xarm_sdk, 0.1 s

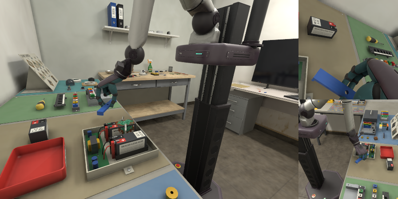R 507 -45 90, 0 0 -100, 84 -54 0, 19, tips 15 29 124, 23 63 125, 6 63 125, -10 42 56, -22 41 51. Base. Camera 595 512 298, -44 -84 -31, -89 45 4
arm.set_servo_cartesian([506.8, -45.2, 90.2, -180.0, 0.1, 57.3])
arm.set_gripper_position(169)
arm.move_thumb(14.9, 29.1, 123.8)
arm.move_index(23.3, 63.2, 125.4)
arm.move_middle(5.9, 63.1, 125.2)
arm.move_ring(-10.4, 42.0, 56.0)
arm.move_little(-21.8, 41.2, 51.3)
base.move(0.0, 0.0, 0.0)

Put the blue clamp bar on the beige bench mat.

arm.set_servo_cartesian([509.3, -67.8, 48.6, -179.9, 0.1, 53.8])
arm.set_gripper_position(38)
arm.move_thumb(16.9, 45.6, 118.6)
arm.move_index(23.0, 55.5, 122.8)
arm.move_middle(5.6, 55.5, 122.0)
arm.move_ring(-10.6, 42.2, 55.8)
arm.move_little(-21.4, 41.2, 51.2)
base.move(-0.1, 0.0, 0.0)
